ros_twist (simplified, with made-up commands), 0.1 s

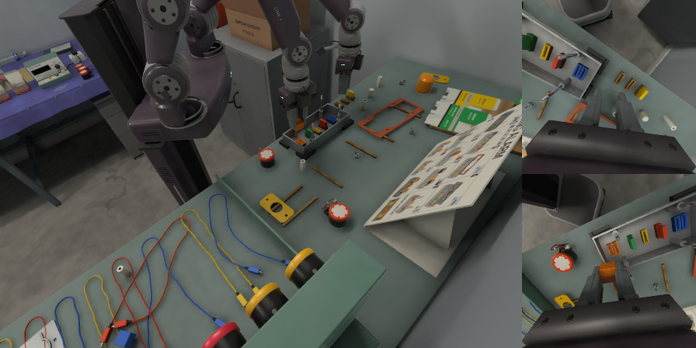R 370 -124 116, 0 -1 -100, 86 51 -1, 26. L 540 64 101, 0 1 -100, 42 91 1, 27. Base. Camera 351 -757 618, -13 64 -75, 99 4 -13

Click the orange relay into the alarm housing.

right_twist: {linear: {x: 0.015, y: 0.041, z: -0.169}, angular: {x: 0.01, y: 0.01, z: 0.49}}
right_gripper: {position: 0.000}
left_twist: {linear: {x: 0.000, y: 0.000, z: 0.000}, angular: {x: 0.00, y: 0.00, z: 0.00}}
left_gripper: {position: 0.027}
cmd_vel: {linear: {x: 0.000, y: 0.000}, angular: {z: 0.00}}
